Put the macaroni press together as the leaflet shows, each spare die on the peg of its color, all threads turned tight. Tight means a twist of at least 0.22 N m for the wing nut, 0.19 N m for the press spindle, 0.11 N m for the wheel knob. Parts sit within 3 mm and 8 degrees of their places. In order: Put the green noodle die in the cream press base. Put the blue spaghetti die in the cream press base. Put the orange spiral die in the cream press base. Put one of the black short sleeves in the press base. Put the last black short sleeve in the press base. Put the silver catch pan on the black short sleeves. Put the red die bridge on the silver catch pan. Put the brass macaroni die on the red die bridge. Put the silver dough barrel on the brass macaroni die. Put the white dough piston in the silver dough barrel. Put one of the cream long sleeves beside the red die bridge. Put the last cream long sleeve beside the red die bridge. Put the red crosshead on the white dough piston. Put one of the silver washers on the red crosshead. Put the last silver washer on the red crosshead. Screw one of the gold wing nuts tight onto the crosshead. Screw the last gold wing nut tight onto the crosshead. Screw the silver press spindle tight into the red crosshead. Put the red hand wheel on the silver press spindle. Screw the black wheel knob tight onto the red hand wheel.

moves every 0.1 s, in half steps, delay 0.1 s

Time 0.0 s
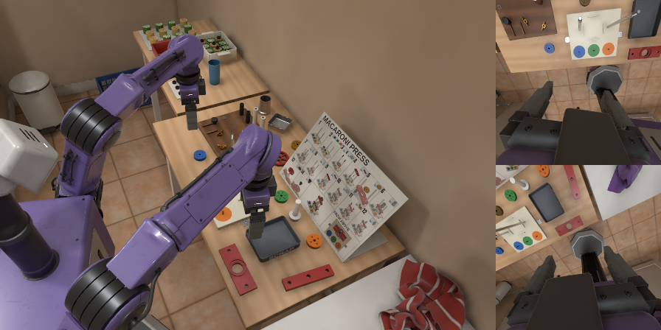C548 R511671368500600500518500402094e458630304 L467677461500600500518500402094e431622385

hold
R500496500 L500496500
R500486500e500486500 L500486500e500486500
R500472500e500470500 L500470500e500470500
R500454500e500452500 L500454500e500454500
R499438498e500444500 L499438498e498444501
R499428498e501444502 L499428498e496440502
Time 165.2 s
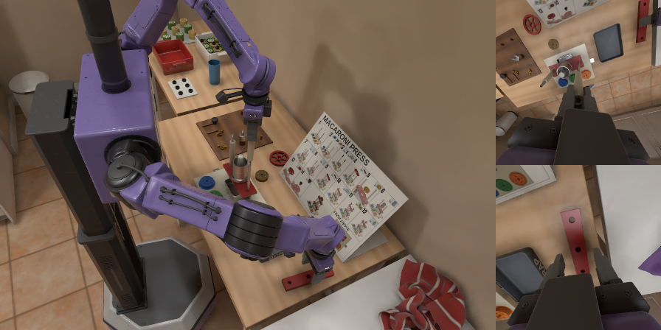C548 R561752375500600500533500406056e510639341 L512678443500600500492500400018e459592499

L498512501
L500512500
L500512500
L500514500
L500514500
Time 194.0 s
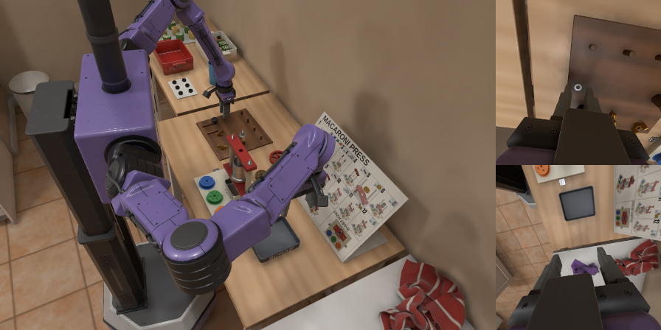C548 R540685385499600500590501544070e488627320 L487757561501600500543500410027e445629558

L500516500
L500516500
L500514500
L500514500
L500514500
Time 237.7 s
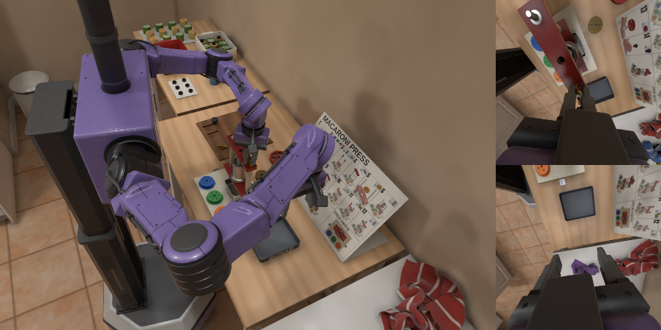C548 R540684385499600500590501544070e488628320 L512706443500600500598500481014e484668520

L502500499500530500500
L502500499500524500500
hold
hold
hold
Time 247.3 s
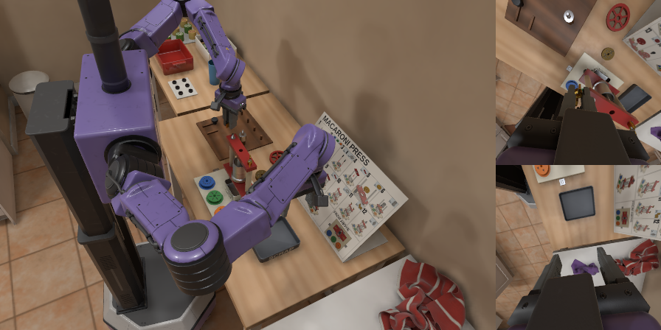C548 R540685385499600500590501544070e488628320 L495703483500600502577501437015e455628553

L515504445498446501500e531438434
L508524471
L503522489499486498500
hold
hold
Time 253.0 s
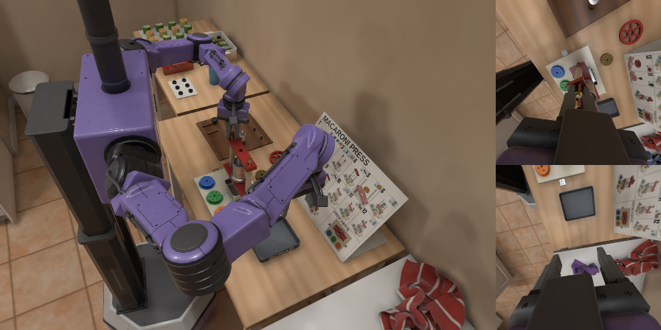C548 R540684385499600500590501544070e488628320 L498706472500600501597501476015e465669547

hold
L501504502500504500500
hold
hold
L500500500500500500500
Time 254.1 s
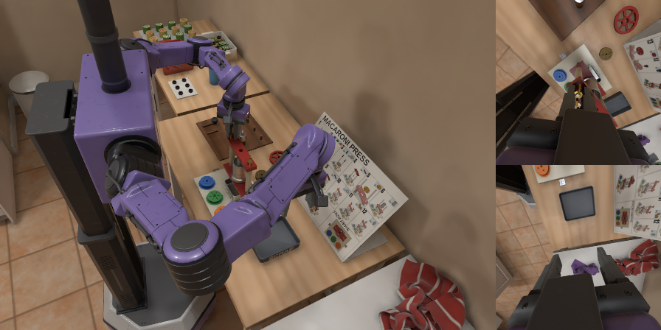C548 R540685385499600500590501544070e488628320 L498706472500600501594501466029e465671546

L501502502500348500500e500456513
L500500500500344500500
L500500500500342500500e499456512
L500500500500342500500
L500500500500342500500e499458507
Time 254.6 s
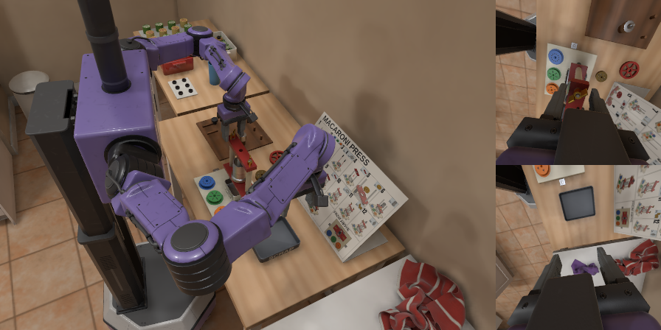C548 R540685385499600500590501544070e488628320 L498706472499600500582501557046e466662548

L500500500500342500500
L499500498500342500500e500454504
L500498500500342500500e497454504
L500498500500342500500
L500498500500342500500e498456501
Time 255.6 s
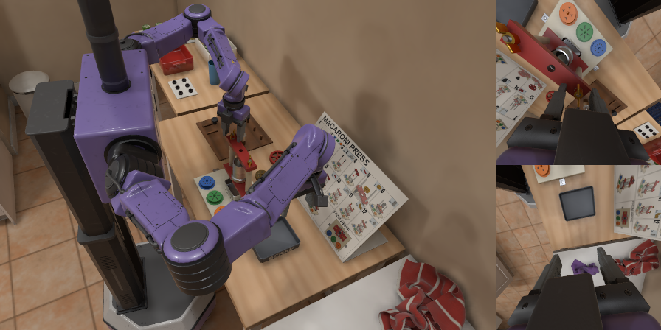C548 R540685385499600500590501544070e488628320 L498706472500600499415501552046e465644549

L500498500500342500500
L500498500500342500500e499454489
L500500500500342500500
L500500500500342500500e499454485
L500500500500342500500
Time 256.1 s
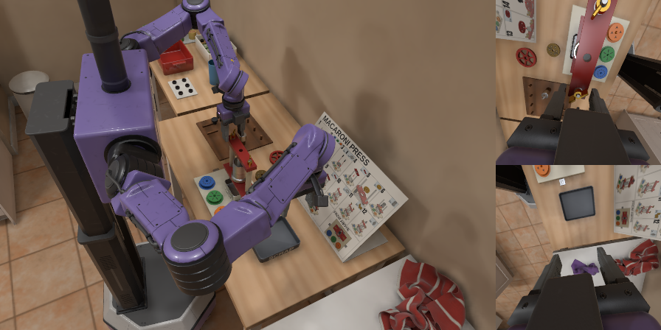C548 R540685385499600500590501544070e488628320 L498706472501600500418501443046e465635547

L500500500500342500500e499452480
L500498500500342500500
L500498500500342500500e496452479
L501498502500342500500
L501500502500342500500e492448475
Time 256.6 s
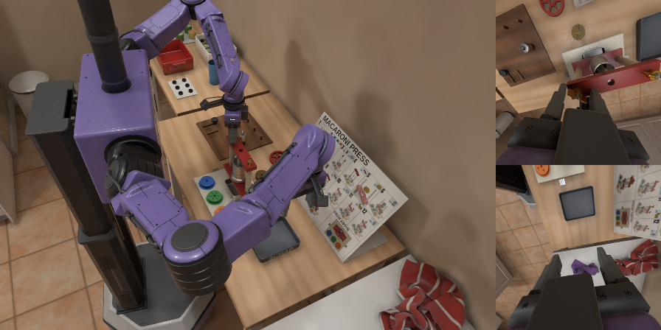C548 R540685385499600500590501544070e488628320 L498706472501600501508501400046e464625543

L500500500500342500500
L500500500500350500500e490448471
L500498500500388500500
hold
hold
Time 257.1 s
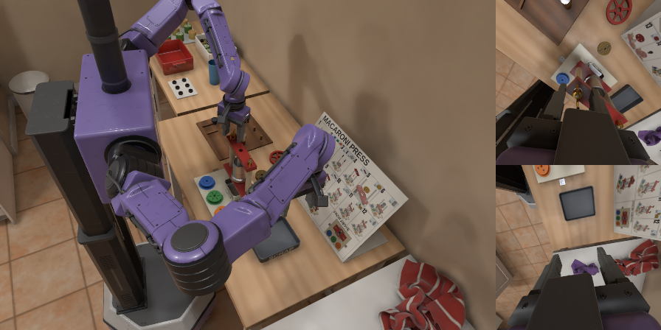C548 R540685385499600500590501544070e488628320 L498706472499600501588501453046e463615538

hold
hold
hold
L498500501500546500460
L498502501500594500460e506536524
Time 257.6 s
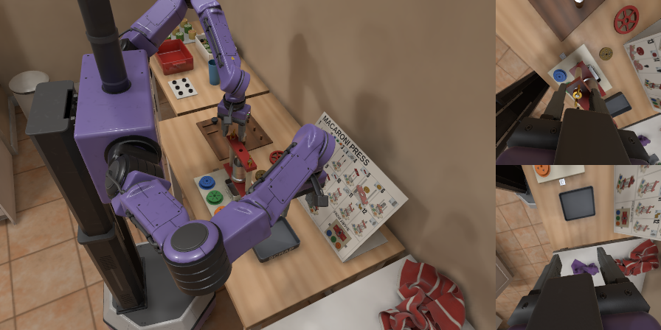C548 R540685385499600500590501544070e488628320 L498706472499600501593501464046e463614537

L498502501500634500460
L502502499498650501485e511562535
L502502499500656500500
L500502500500658500500e508560529
L500502500500658500500
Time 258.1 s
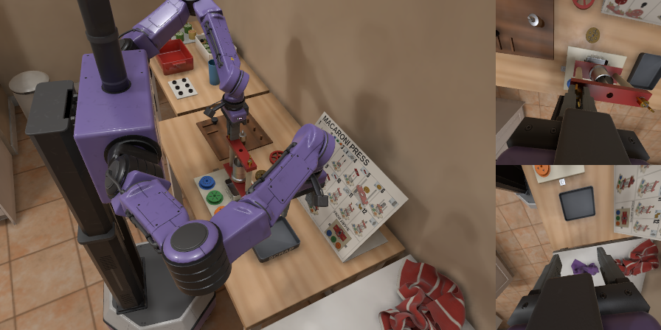C548 R540684385499600500590501544070e488628320 L498706472500600501543501410014e464622542

L500502500500658500500e504558525
L500502500500658500500
L500502500500658500500e503558519
L500502500500658500500
L500502500500658500500e503554514
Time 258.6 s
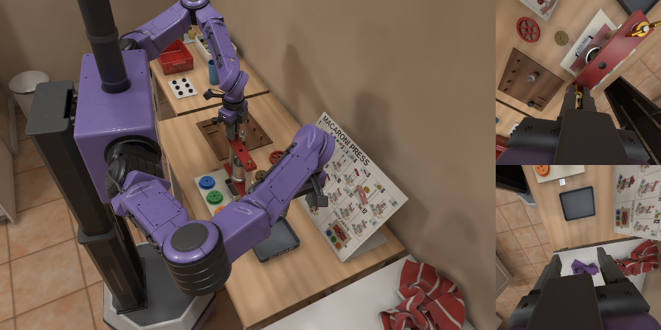C548 R540685385499600500590501544070e488628320 L498706472501600500443501418014e465632546

L500502500500658500500
L500502500500658500500e503554510
L500502500500658500500
L500502500500658500500e500552509
L501502502500658500500
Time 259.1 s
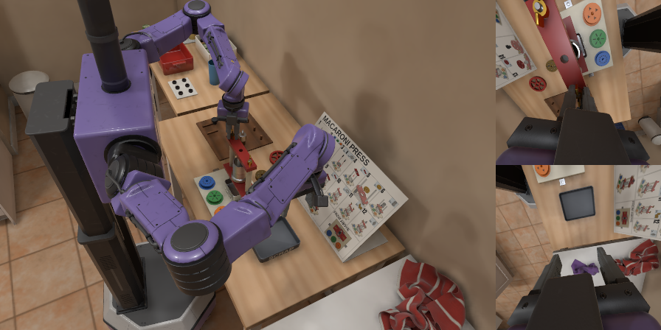C548 R540685385499600500590501544070e488628320 L498706472500600500402501519014e465641549

L501502502500658500500e500548504
L501502502500658500500e500548504
L501502502500658500500
L501502502500658500500e500552500
L501502502500660500500
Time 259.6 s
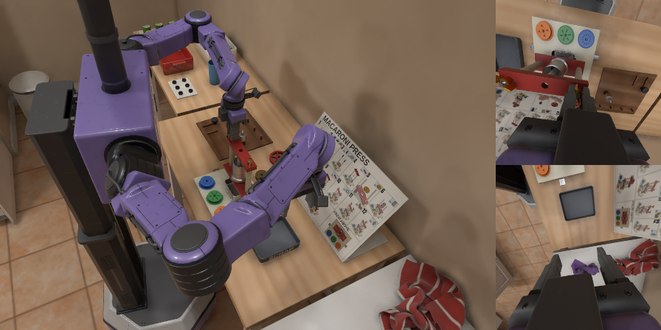C548 R540684385499600500590500544070e488628320 L498706472500600499467501594014e465650550

L501502502500660500500e499552498
L501502502500658500500
L501502502500658500500e502550490
L501502502500658500500
L501502502500658500500e499552489
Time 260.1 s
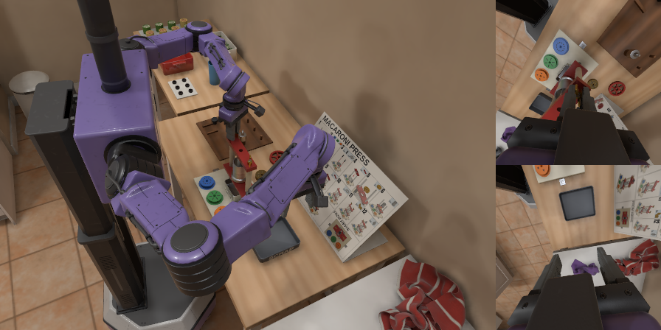C548 R540685385499600500590501544070e488628320 L498706472499600500565500576014e465659549

L503502501500658500500
L503502501500658500500e498554487
L503502501500650500500
L503502501500612500500
L503502501500566500500
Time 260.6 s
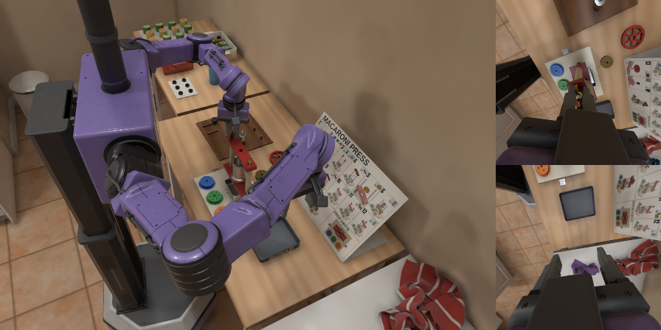C548 R540685385499600500590501544070e488628320 L498706472500600501598501483014e465668547

hold
hold
L501502502500502500500
hold
L501500502
hold
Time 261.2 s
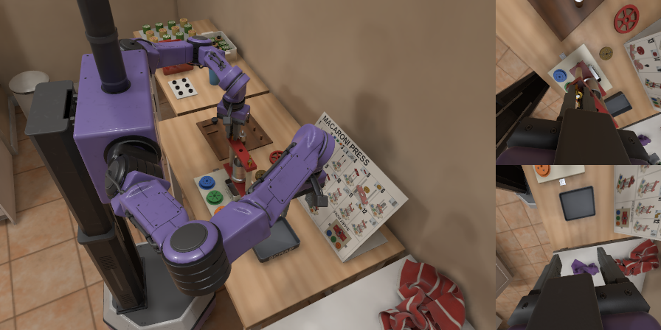C548 R540684385499600500590500544070e488628320 L498707472500600501593501463014e465671546

hold
hold
L500500500500500500500
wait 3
L501500502500492500532
L501500502500452500500
L501502502500406500500e502470508
L500502500500368500500
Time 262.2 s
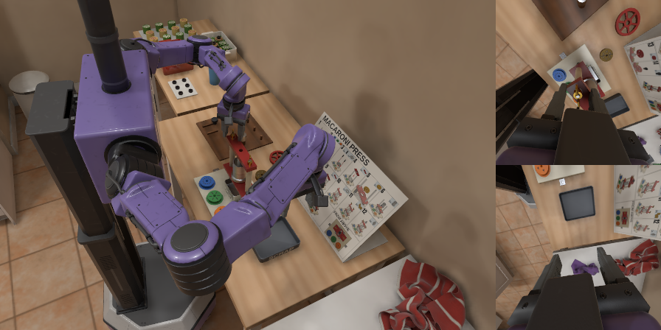C548 R540685385499600500590501544070e488628320 L498707472500600501596500473046e465670546

L499500498500350500500e503456510
L499500498500346500500
L500498500500344500500e499454512
L500500500500342500500
L500500500500342500500e499458507
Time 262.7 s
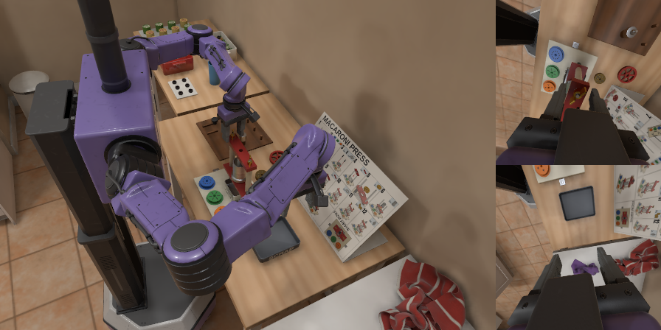C548 R540685385499600500590501544070e488628320 L498707472499600500576500565046e466662548

L500500500500342500500
L500500500500342500500
L500500500500342500500e497456504
L500498500500342500500
L499498498500342500500e498458501
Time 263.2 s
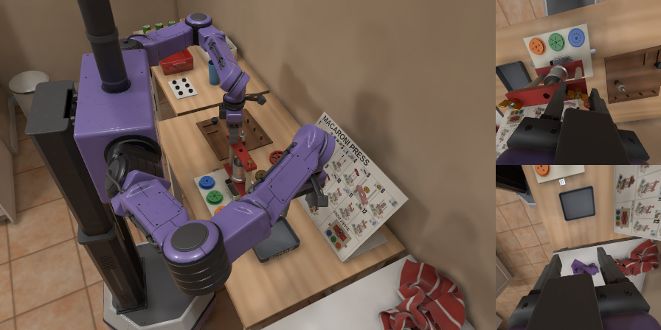C548 R540685385499600500590501544070e488627320 L498707472499600499482500598046e465652549

L500498500500342500500
L499500498500342500500e500456496
L500500500500342500500
L500500500500342500500e499458494
L500500500500342500500
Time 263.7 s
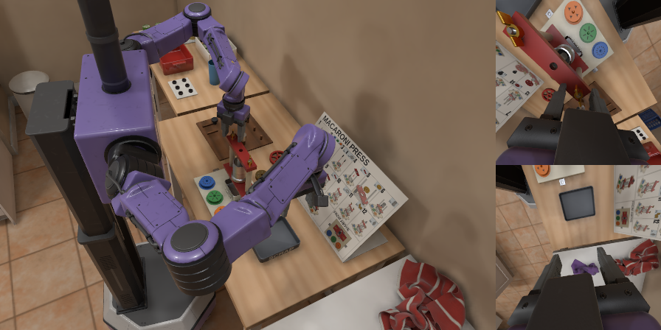C548 R540684385499600500590501544070e488628320 L498707472500600499406501533046e465644549

L500500500500342500500e498454492
L500500500500344500500e499454489
L500500500500344500500
L500500500500342500500e499452485
L500498500500342500500
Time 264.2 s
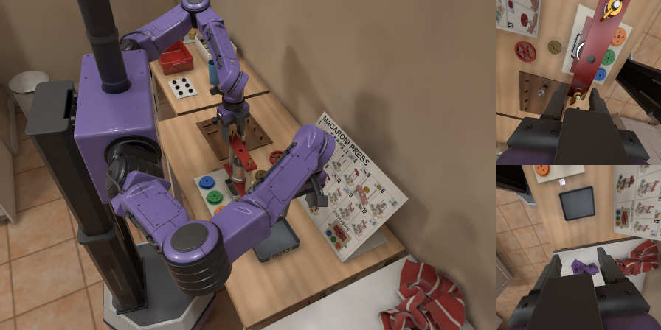C548 R540685385499600500590501544070e488628320 L498707472501600500424501435046e465635547

L501498502500342500500e497450481
L501498502500342500500
L498500501500342500500e495450478
L498500501500342500500
L498500501500342500500e493450474
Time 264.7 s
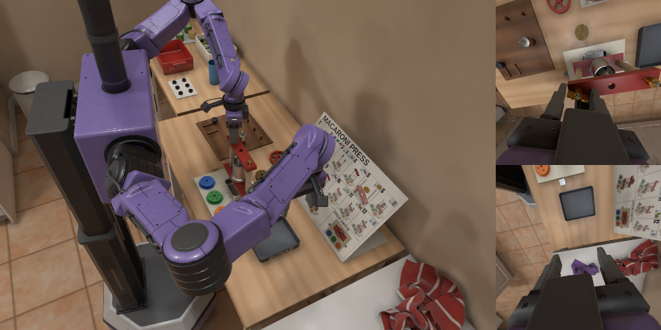C548 R540685385499600500590501544070e488628320 L498707472501600501508501400046e464624543

L500500500500342500500
L500500500500350500500e492448471
L501500502500388500500
hold
hold
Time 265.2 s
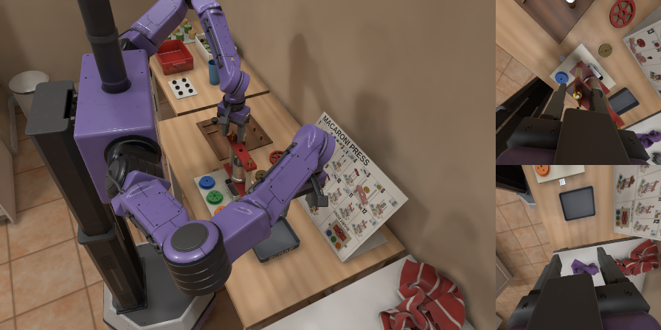C548 R540685385499600500590501544070e488628320 L498707472499600501591501458046e463614537

hold
hold
hold
L499498498500550500460e503520514
L499500498500600500460
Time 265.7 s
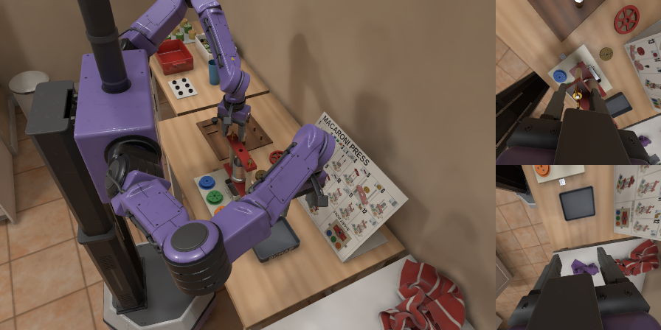C548 R540685385499600500590501544070e488628320 L498707472499600501593501463046e463613537

L499500498500644500460e508556534
L500500500500660500500
L500500500500666500500e508566537
L500500500500666500500
L500502500500668500460e506562529
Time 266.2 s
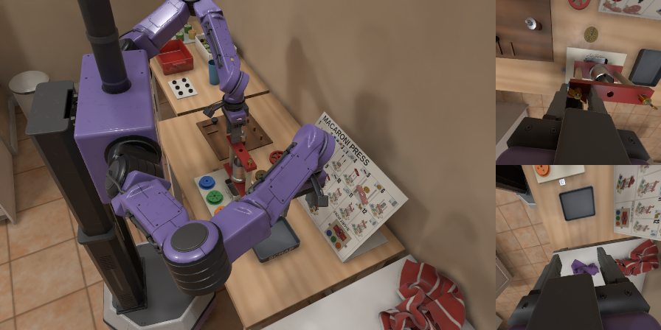C548 R540685385499600500590501544070e488628320 L498707472500600501527501404035e464622542

L499502498500668500500
L500502500500668500500e504558521
L500502500500668500500
L498502501500668500500e502558517
L498502501500670500500
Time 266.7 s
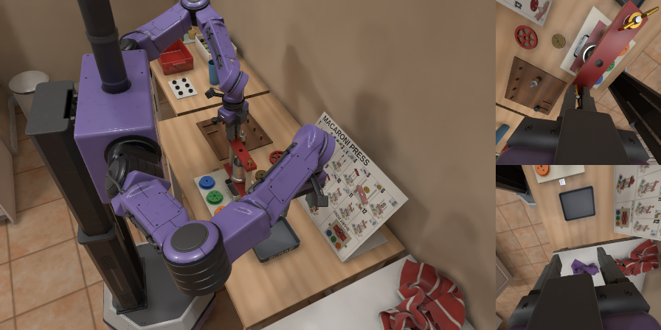C548 R540685385499600500590501544070e488628320 L498707472501600500425501433014e465633547

L498502501500670500500e503556510
L499502503500670500500
L501502502500668500500e502556508
L501502502500668500500
L501502502500668500500e502552504
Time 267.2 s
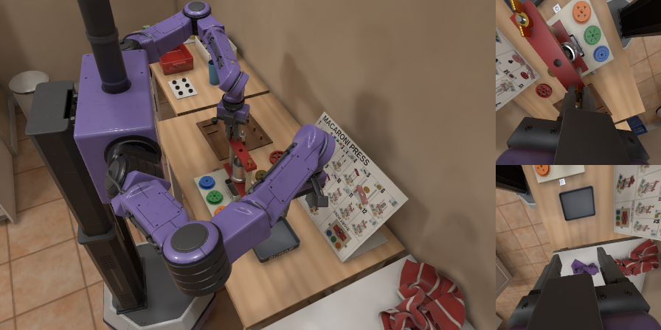C548 R540685385499600500590501544070e488628320 L498707472500600499408500538014e465642549

L501502502500668500500e503552501
L501502502500668500500
L501502502500670500500e500554500
L501502502500670500500
L501502502500670500500e499554498
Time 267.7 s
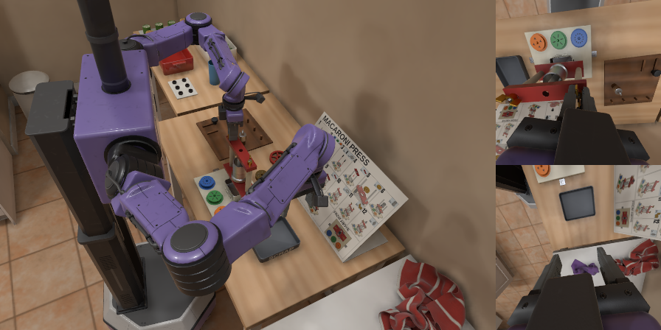C548 R540685385499600500590501544070e488628320 L498707472499600500483500598014e465652549

L503502501500668500500
L503502501500668500500e499556494
L503502501500668500500
L503502501500670500500e499554489
L503502501500670500500
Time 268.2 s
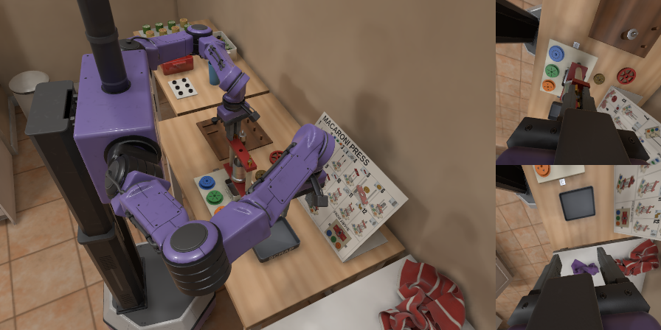C548 R540684385499600500590501544070e488628320 L498707472500600500581500559014e465662548

L502502499500660500500e497554486
L502502499500618500500
L502502499500570500500
hold
hold
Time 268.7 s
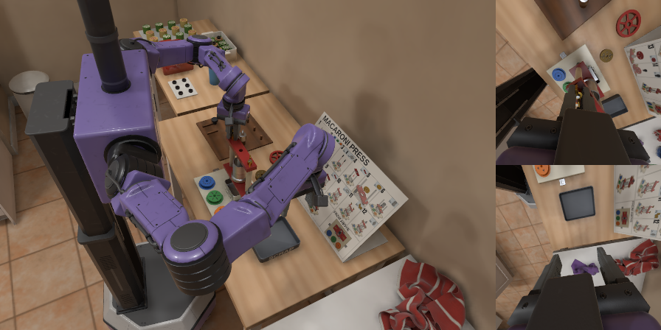C548 R540684385499600500590501544070e488628320 L498707472500600501595500468014e465670547

hold
hold
L500502500500454500532
L500502500500406500500e501470511
L500500500500364500500
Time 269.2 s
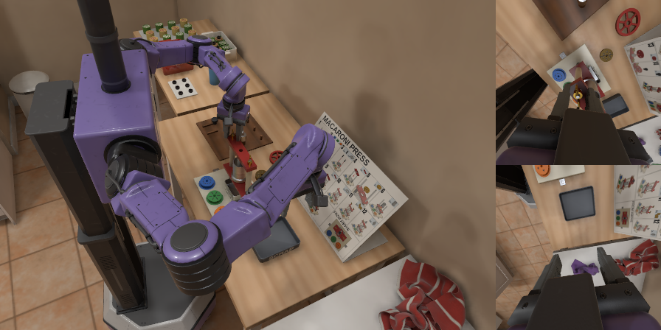C548 R540685385499600500590501544070e488628320 L498707472500600501596500474045e465670546

L500498500500348500500e505452509
L500498500500344500500
L500498500498344501500e500454509
L500500500500342500500
L500500500500342500500e499458507
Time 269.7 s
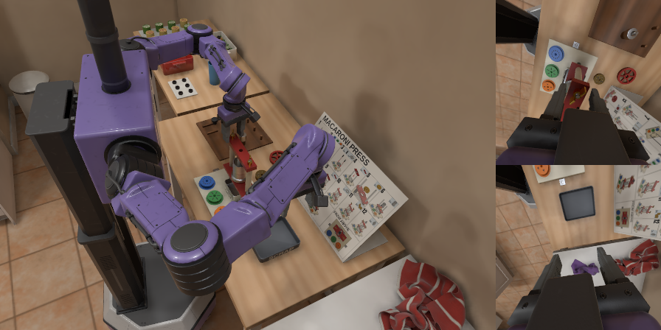C548 R540685385499600500590501544070e488628320 L498707472499600500575500566046e466661548

L500500500500342500500
L497498499500342500500e499460503
L499498498500342500500
L499498498500342500500e500460500
L500500500500342500500
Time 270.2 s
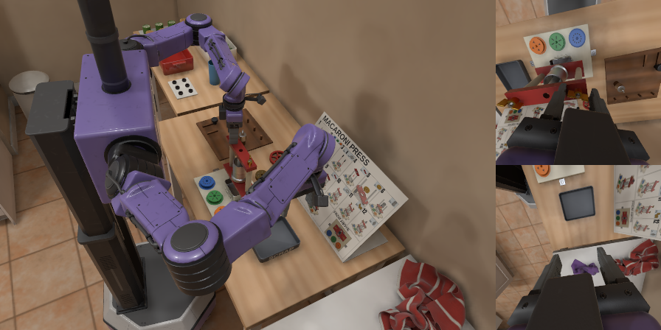C548 R540684385499600500590501544070e488628320 L498707472499600500490500599046e465653549

L500500500500342500500e499460498
L500500500500342500500
L500500500500342500500e498454496
L500500500500342500500
L500500500500342500500e497454495
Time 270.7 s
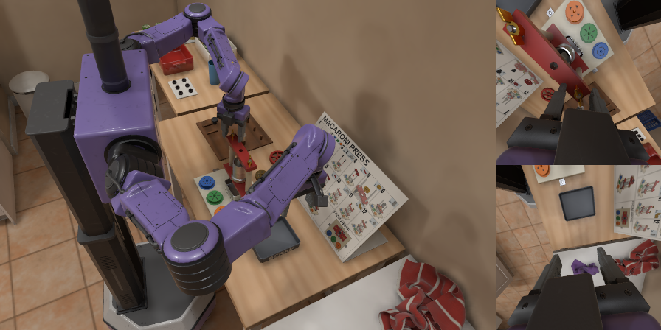C548 R540685385499600500590501544070e488628320 L498707472500600499405501531046e465644549

L500500500500342500500
L500500500500342500500e499454489
L500498500500344500500
L500498500500344500500e499454485
L500498500500342500500
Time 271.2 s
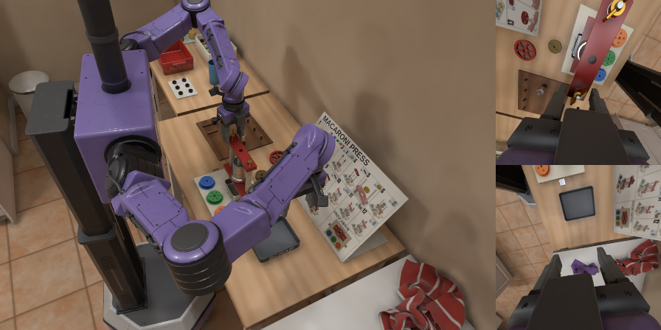C548 R540685385499600500590501544070e488628320 L498707472501600500425501433046e465635547

L500500500500342500500e497452481
L501500502500342500500
L500500500500342500500e495450478
L501500502500342500500
L500500500500342500500e493448474
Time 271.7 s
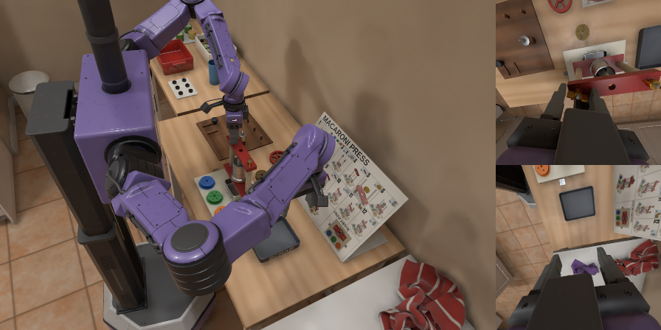C548 R540685385499600500590501544070e488628320 L498707472500600501520501402046e464624543

L498500501500342500500
L498498501500350500500e492448471
L498498501500388500500
L501498502
hold
